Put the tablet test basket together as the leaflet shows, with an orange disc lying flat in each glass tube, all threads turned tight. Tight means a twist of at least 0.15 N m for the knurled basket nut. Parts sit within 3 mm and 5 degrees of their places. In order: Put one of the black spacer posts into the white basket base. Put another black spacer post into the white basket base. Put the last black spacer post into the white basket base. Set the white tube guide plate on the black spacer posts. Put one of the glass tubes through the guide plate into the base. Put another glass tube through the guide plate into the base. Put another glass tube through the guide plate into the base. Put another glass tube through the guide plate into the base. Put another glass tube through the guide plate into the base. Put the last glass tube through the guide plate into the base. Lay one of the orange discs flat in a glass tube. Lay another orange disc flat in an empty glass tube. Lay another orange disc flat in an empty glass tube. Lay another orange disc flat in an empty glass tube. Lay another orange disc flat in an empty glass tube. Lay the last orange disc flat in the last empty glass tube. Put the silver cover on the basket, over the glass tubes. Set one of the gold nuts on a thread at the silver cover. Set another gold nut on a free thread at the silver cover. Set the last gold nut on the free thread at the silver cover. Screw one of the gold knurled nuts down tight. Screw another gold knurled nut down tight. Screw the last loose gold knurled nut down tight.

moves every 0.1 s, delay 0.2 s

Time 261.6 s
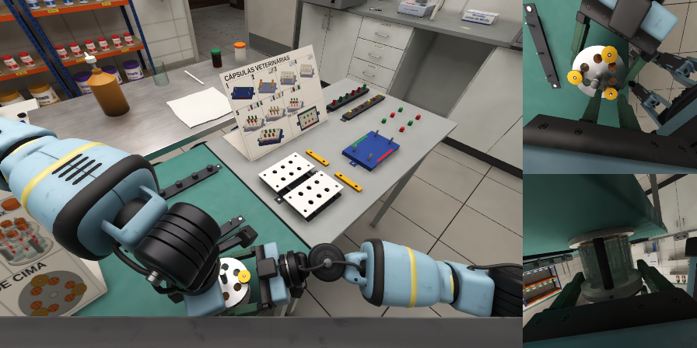C547 R480625289404525487513500401093e605599273 L477614280500600500537500407029e406541304 E500547

L486496529500500500500e479493489
L508497531e505494502
L520501525
L516508515
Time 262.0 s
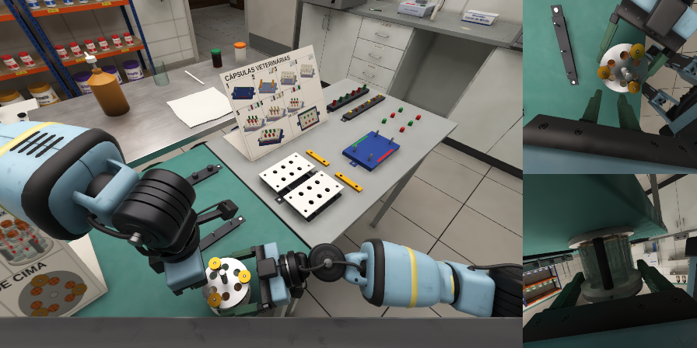C547 R480625288404526487513500401093e605599273 L471610290500600500537500407029e396537298 E500547

L507511506500494500500
L501505502500483499500
L500501500500469499500
L500500499500456500500e500501500
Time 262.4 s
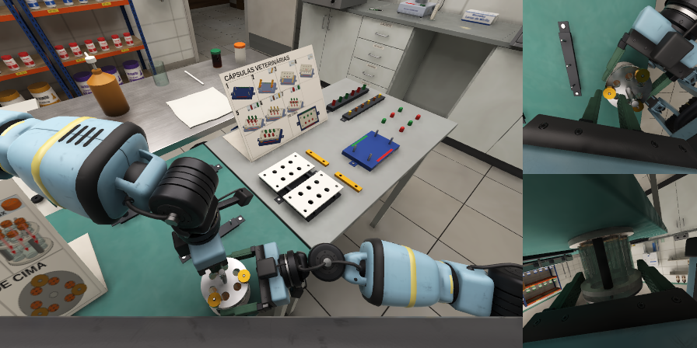C547 R480625289404526487513500401093e605599273 L476613296500600500543500410029e401538301 E500547

L500500500500448500500
L500500500500446500500
L500500500499445500500e499503500
L500499500499445499500
